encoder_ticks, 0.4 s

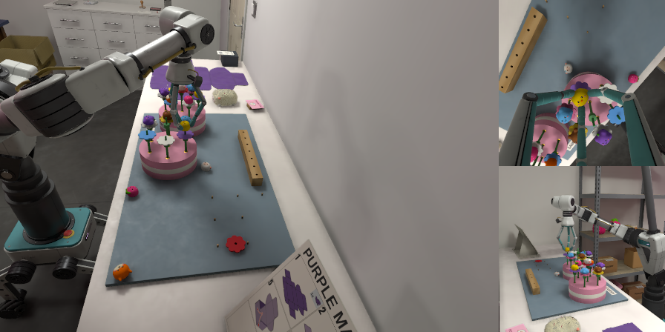R joints 133 35 -97 77 -70 104 39, 618 -140 194, 0 0 -100, -100 -7 0, 29, tips 0 -22 199, 18 9 198, -18 10 198. Torso joints 168. Base. Camera 642 -926 652, 20 76 -62, 98 -18 11
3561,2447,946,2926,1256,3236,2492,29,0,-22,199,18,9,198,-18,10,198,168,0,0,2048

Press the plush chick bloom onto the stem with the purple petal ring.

3551,2455,945,2942,1251,3225,2489,14,0,-9,195,14,2,196,-11,0,195,168,0,0,2048
